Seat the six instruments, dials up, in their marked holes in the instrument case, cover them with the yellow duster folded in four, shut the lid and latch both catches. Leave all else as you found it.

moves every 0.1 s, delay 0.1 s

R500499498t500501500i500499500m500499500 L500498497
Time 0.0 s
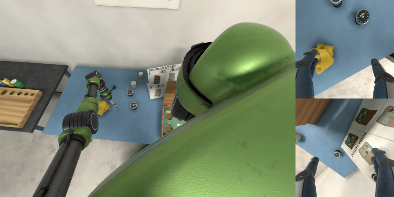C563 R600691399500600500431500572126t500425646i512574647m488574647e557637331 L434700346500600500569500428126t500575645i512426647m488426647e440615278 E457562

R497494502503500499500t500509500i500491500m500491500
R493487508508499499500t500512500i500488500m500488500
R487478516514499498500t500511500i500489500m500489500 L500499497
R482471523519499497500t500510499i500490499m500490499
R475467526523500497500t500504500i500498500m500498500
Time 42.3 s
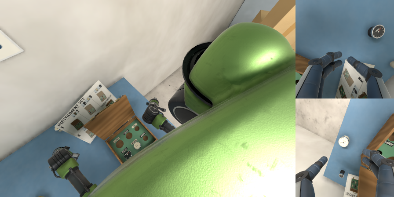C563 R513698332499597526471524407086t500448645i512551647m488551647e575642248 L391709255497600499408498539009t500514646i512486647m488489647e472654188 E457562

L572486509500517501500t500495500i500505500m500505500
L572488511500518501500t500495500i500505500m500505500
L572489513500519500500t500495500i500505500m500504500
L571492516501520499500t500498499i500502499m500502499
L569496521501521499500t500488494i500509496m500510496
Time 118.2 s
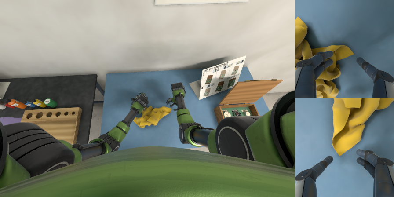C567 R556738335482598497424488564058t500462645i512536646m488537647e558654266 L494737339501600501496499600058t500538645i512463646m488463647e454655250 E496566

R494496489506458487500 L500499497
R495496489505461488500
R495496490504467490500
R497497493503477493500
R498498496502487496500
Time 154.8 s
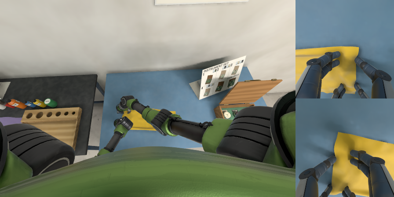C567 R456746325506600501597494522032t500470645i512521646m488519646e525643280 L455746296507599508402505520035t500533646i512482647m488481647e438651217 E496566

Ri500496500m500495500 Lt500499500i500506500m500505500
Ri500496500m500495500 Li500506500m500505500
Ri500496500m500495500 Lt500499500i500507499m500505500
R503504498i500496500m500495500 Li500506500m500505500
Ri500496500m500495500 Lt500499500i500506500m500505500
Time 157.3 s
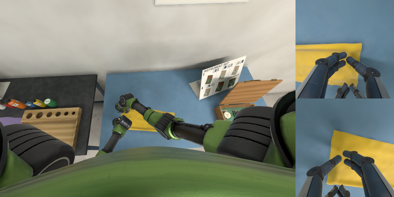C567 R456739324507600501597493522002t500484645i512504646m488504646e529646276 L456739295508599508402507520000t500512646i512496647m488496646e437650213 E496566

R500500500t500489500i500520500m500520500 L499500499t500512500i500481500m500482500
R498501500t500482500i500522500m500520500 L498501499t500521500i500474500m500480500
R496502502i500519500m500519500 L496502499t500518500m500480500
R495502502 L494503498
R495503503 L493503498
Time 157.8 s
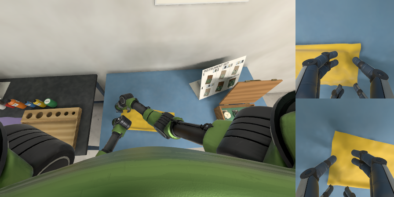C567 R455739325507600501597493522042t500469645i512528646m488528646e528645277 L454739295509599508402507520042t500531646i512471647m488473646e438650213 E496566

R494503503 L493503498500501499500m500496500
R495503503 L493503498
R495503503 L494503499
R496502503 L495503499
R497502502 L496502499
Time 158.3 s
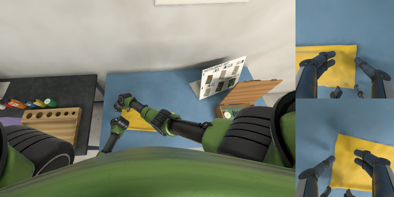C567 R453741326507600501597493522046t500468645i512531646m488531646e525643280 L452741295510599507403508521046t500532646i512469647m488469646e439650211 E496566

R498501501 L497501499
R498501501 L498502499
R500504499 L499504499
R501507499 L500507499
R501509499 L501509500
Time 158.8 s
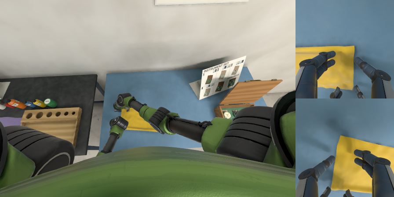C567 R452742327507600501597493522046t500468645i512531646m488531646e522641281 L450742294510599507403508521046t500532646i512469647m488469646e440650211 E496566

R501510500 L501510500
R501509500 L501510499
R501508499 L501508499
R501505499 L501506499
R501503499
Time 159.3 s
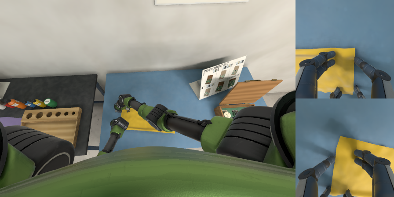C567 R452746327507600501597493522046t500468645i512531646m488531646e518638285 L450746294509599507403508521046t500532645i512469647m488469646e441650212 E496566

L501503499
R502502499500501499500
hold
L501503499499500499500
Rt500499501
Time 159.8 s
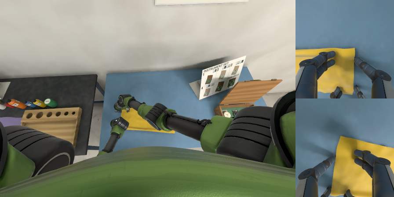C567 R451746328507600501598493521045t500469645i512531646m488531646e517638286 L450746295509599508402507521045t500532645i512469647m488469646e441650213 E496566

hold
Rt500500501i500499500m500499500 Lt500499501i500502500m500501500
Rt500504500i500496500m500495500 Lt500496500i500505500m500505500
Rt500505500
Ri500496500 Lt500495500i500505500m500505500
Rt500505500i500496500m500495500 Li500505500m500505500
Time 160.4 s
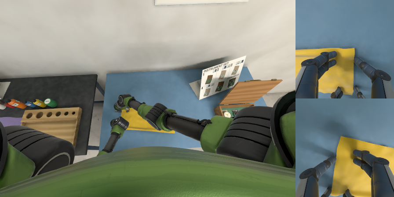C567 R451746328507600501598493521038t500472645i512527646m488527646e518638286 L450746295509599507402507521040t500531645i512474647m488473646e441651213 E496566

Rt500504500i500496500 Li500505500m500504500
Rt500504500i500496500m500496500 Lt500496500i500505500m500504500
Rt500504500i500496500m500496500 Lt500496500i500505500m500504500
Rt500504500i500496500m500496500 L502502499i500505500m500504500
Rt500504500i500496500m500496500 Lt500496500i500505500m500504500
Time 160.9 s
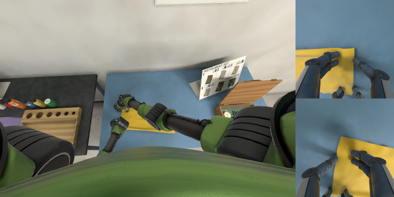C567 R451746328507600501598493521030t500475645i512522646m488522646e518638286 L450746295509599507402507521032t500528645i512480647m488479646e441651213 E496566

Rt500504500i500496500m500496500 Li500505500m500504500
Rt500504500i500496500m500496500 Lt500496500i500505500m500504500
Ri500496500m500496500 Lt500501500i500505500m500504500
Rt500504500i500496500m500496500 Li500505500m500504500
Ri500496500m500496500 Li500505500m500504500
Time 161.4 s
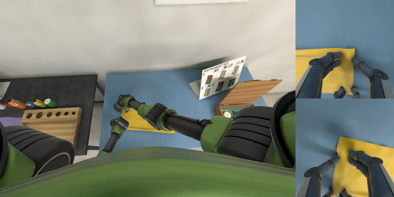C567 R452746327507600501598493521019t500480645i512517646m488516646e517638286 L450746295509599507403507521023t500526645i512487647m488485646e441651213 E496566

Rt500503500i500496500m500496500 Li500506500m500504500
Rt500503500i500496500m500496500 L501502499t500502501i500506500m500504500
Rt500503501i500496500m500496500 Li500506500m500505500
Rt500503501i500496500m500495500 Li500506500
Rt500504500i500495500m500495500 Li500506500m500505500
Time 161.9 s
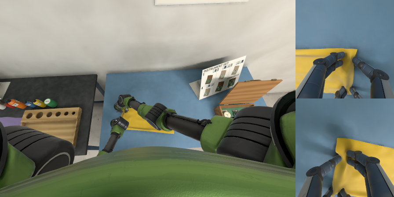C567 R451746328507600501598493521010t500484645i512512646m488511647e517637286 L450746295509599507403508521018t500527645i512494647m488491646e441651213 E496566

Rt500505500i500495500m500495500 Li500506500m500505500
Rt500505500i500495500m500495500 Lm500505500
Rt500505500i500495500m500495500 Lm500505500
Rt500505500i500495500m500494500 Lm500505500
Rt500506500i500495500m500494500 Lt500494499i500505498m500504498
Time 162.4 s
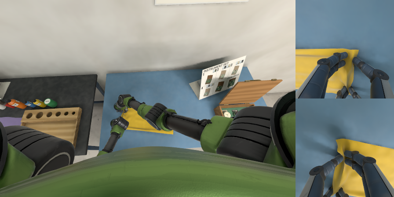C567 R451746328507600501598493521001t500488646i512506647m488506647e517637286 L450746295509599507403508521012t500527645i512499647m488496647e441651213 E496566

Rt500501499i500494499m500494499 Lt500484495i500512494m500511494
Rt500510496i500494497m500491496 Lt500474490i500519489m500517490
Rt500520490i500486493m500483492 Lt500476490i500517490m500517491
Rt500529484i500480489m500478488 Lm500516491
Rt500529483m500477487
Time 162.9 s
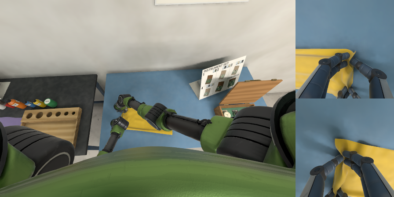C567 R451746327507600501598493521000t500489646i512502646m488504647e517637286 L450746295510599507403508521000t500519643i512504645m488501645e441651213 E496566

Ri500481489
Rt500528484
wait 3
R502501499 L500500498
R502500499 L500499498
R502499499 L500498498
R502498499 L501498498
L501497498
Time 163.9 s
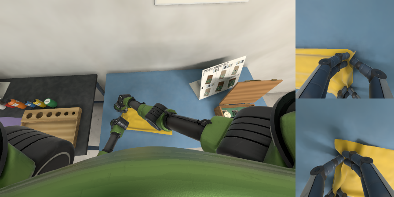C567 R452746327508600501597492521000t500489646i512502646m488504647e518638285 L450746295510599507403508521000t500519643i512504645m488501645e441650213 E496566

R502497500 L501497498
R502496500 L501496498
R502495500 L501495499
R501493500 L501494499
R501492500 L500492498
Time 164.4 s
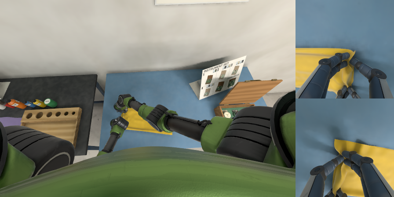C567 R452745327508600501597492521000t500489646i512502646m488504647e520640283 L450745295510599507403508521000t500519643i512504645m488501645e441650212 E496566

R501490500 L500491498
R501491500 L500491498
R502493499 L501493498
R501495500
L501497499
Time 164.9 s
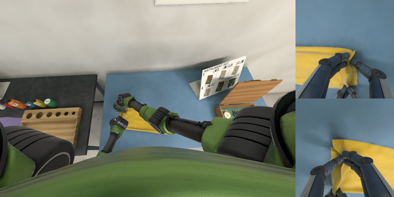C567 R452742327508600501597492521000t500489646i512502646m488504647e522642281 L450742295510599507403508521000t500519643i512504645m488501645e441650211 E496566

hold
hold
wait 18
R501501500t500526486i500484491m500480489
R501503500t500510493i500499496m500496495
R501504500t500488499i500519500m500518499
